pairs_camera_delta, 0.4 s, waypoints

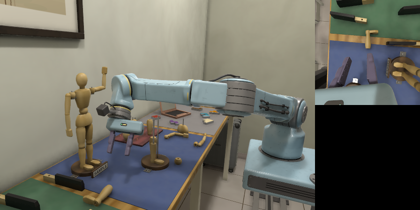R -129 125 660, -15 93 -34, -98 -12 13, 40. Base. Camera 1223, 2 -97 -24

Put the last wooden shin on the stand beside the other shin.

position x=-8 y=+21 z=+14 rotation rx=-5.9 ry=+9.1 rz=+0.1 | base forward=+0 left=+0 turn_left=+0.0
